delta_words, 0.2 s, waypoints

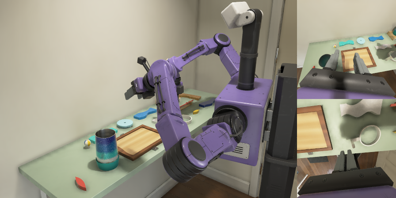R 116 533 1277, 4 100 -3, 59 0 81, 9. L -68 374 1028, -53 59 61, 82 17 55, 46. Base. Camera 659, -1 36 93, 100 3 0

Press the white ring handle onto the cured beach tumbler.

R right 4 up 2 away 4 tipaway 2 ccw 1 tipleft 4 open 40 L right 0
